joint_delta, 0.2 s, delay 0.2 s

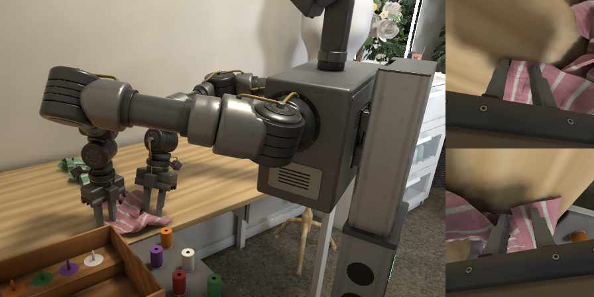R joints 83 -15 -97 72 -65 1 75, 451 183 802, -6 31 -95, -98 -19 0, 31. L joints 101 31 -127 98 -59 6 -28, 534 279 794, 0 0 -100, -4 -100 0, 31. Torso joints 665. Base. Camera -187 873 1392, 47 -79 -39, -85 -52 4

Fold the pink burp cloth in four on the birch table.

R499498498499501496500497 L498500500498502499497489 B500500500
